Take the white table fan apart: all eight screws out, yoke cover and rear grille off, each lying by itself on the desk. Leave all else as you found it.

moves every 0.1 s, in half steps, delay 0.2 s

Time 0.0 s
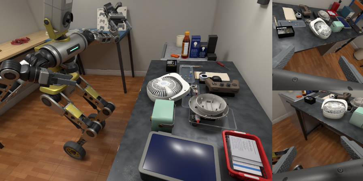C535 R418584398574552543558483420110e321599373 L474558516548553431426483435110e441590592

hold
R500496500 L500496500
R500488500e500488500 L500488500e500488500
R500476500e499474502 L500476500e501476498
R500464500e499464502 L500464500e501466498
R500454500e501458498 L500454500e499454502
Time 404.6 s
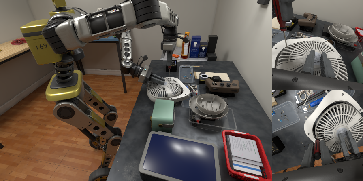C535 R537593438501600500463501407014e505518376 L528609419589538476474500403016e473559498

R500510497499380502500e501508498
R500510497499380502500
R500510497499378502500
R501510498499378502500
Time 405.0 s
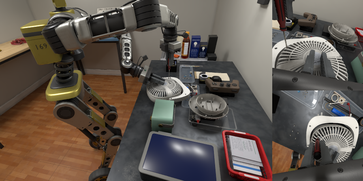C535 R537593438501600500558499418014e506520375 L527609419589538476474500403016e473559498

R501510498499378502500
R501510498499378502500
R501510498499378502500
R501510498499378502500
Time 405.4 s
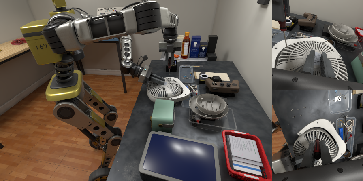C535 R537593438501600500600499494014e506522375 L527609419589538476474500403016e473559498

R501510498499386502500e502508501
R501510498499428502500e500500503
Re500502503
hold
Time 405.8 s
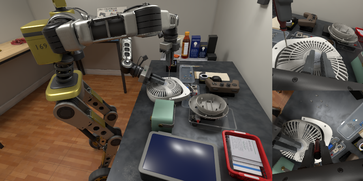C535 R537593438501600500569499572014e506524374 L528609419589538476474500403016e473559498

R500510497499498502500
hold
hold
R501498498
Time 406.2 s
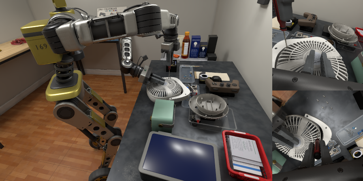C535 R537593438501600500560499580014e506524374 L527609419589538476474500403016e473559498

R502486501
R502470501
R502466501
R501478498
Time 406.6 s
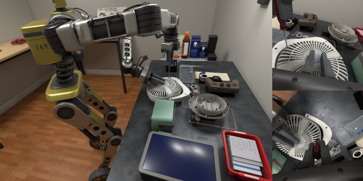C535 R537592438500600500560500580014e506523374 L528609419589538476474500403016e474559498

hold
hold
R502500501
hold
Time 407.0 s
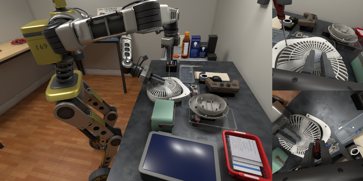C535 R537587438500600500560500580014e506521374 L528609419589538476474500403016e473559498

hold
R503502500
hold
hold
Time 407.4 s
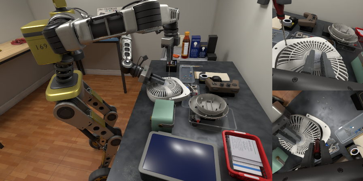C535 R537587438500600500560500580014e506521374 L528609419589538476474500403016e473559498

hold
hold
hold
hold
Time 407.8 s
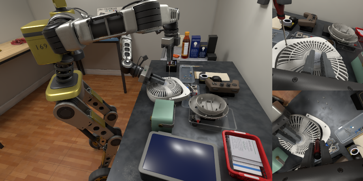C535 R537587438500600500560500580014e506521374 L528609419589538476474500403016e473559498

R500478503502504501500 L498494506502500507503
R498458506502510501500 L495474514
R489462514500530500500 L490468543501500506500
R478484526500552500500 L479482574502500507500
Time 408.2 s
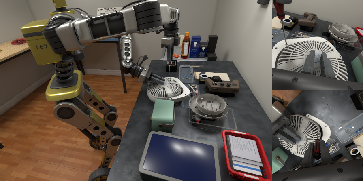C535 R537586438500600500561500579014e506521374 L527609419589540477474500403019e474558498

R470496540500572500500 L474496593502500507500e483468585
R464500548500586500500 L472502597501500508500
R460500550500596500500 L471502598501502508500
R459502551500598500500 L472504599501502508500
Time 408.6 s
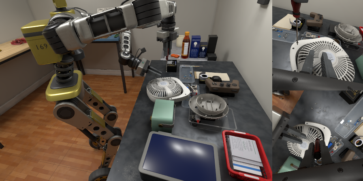C535 R533580444500600500584500553014e505517377 L524604433587544477474500403019e472552512

R460500553500598500500e492482544 L472504599504500508500
R461500551500600500500e491482546 L473510595504500508500
R460500550502600501500e490484543 L478530581502500507500
R461500548502596501500e489486544 L487554563501500506500
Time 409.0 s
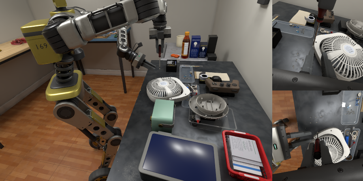C535 R525581455500600500599500485014e504514387 L518605454584549477474500404019e464546531

R467506543500582500500e489490542 L496574535
R473514535500566500500 L505580514
R483540522500546500500 L507578500
R490568513500528500500 L507566498
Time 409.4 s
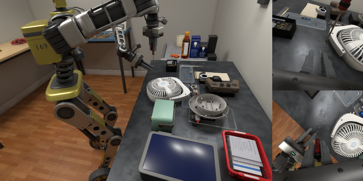C535 R517581465500600500567500426014e502511396 L515615468582553477473500404019e455548540

R495580506500512500500 L504538498
R499578502 L500514500
R500566500
R500552500 L500500500
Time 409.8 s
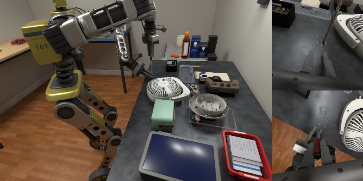C535 R514593469500600499548500412014e502516401 L516628468582553477473500404019e455557537

R500528500
R498510499 L500498500500500500481
hold
hold
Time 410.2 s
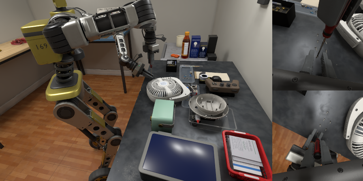C535 R514604469500600500548500412014e503523403 L516629468582553477473500404019e455557537

hold
hold
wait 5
R500468500
R498434499 L500502500500500503500
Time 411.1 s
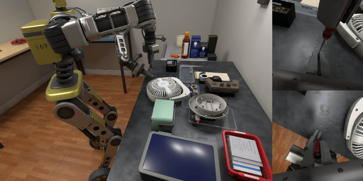C535 R514604469500600500548500412014e503523403 L516628468582553477473500404004e455557537

R500410497500502500500 L500502500504500515500
R500406490500508500500 L500502500508500529500
R502428464502530501500 L500504500511502541500
R502460434500554503500e500454437 L500506500514500548500e546428469
